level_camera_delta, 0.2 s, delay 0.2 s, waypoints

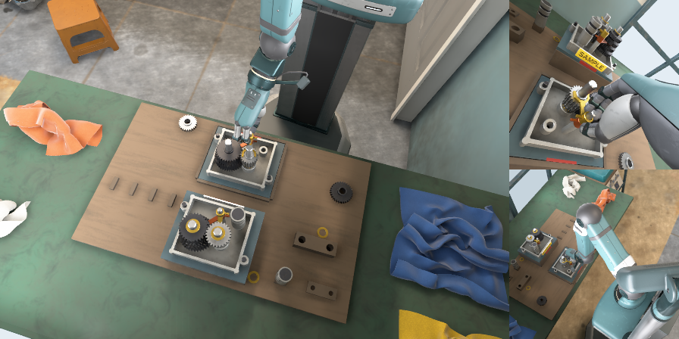R 8 735 423, -1 100 -5, -59 -5 -81, 16, tips 15 31 124, 24 64 126, 7 61 125. Base. Camera 858, 3 92 40, 100 -3 0

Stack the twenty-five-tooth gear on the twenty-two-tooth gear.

R500498500500500500501t500499500i500499500m500502500 B500500500
